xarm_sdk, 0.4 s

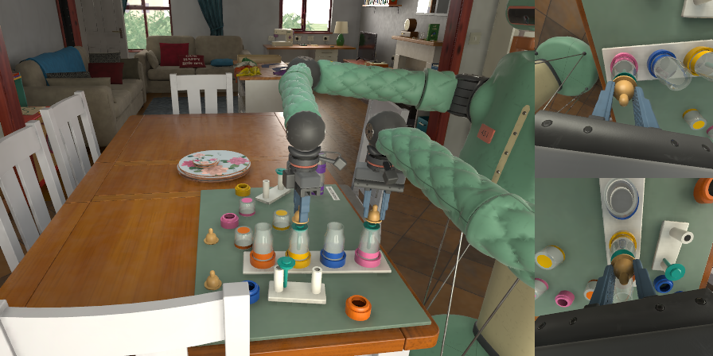R 722 78 937, 0 0 -100, -7 100 0, 28. L 544 105 937, 0 0 -100, 90 -44 0, 28. Base. Camera 959 870 1393, -17 -90 -40, -98 19 1
right.set_servo_cartesian([721.5, 78.3, 936.7, -179.9, 0.0, -176.3])
right.set_gripper_position(214)
left.set_servo_cartesian([543.7, 104.5, 936.7, 179.9, -0.1, 63.7])
left.set_gripper_position(215)
base.move(0.0, 0.0, 0.0)

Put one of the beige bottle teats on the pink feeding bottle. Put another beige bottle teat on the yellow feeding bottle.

right.set_servo_cartesian([721.9, 75.6, 936.3, -179.9, 0.0, -176.3])
right.set_gripper_position(190)
left.set_servo_cartesian([544.2, 102.6, 936.3, 179.9, -0.2, 63.7])
left.set_gripper_position(185)
base.move(0.0, -0.1, 0.0)
